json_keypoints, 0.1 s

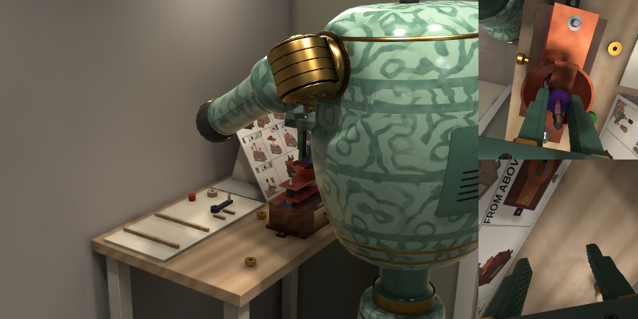R 576 -260 113, 0 -1 -100, -38 -92 1, 59. L 366 -21 169, 0 0 -100, 92 39 0, 21. Base. Camera -888 939 697, 81 -49 -32, -52 -85 0
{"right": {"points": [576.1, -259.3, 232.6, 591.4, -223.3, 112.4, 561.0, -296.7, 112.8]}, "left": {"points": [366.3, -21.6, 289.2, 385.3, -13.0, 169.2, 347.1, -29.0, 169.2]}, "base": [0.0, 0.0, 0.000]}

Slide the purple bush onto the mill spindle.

{"left": {"points": [366.0, -21.4, 288.7, 375.1, -17.0, 168.7, 356.6, -24.8, 168.7]}}
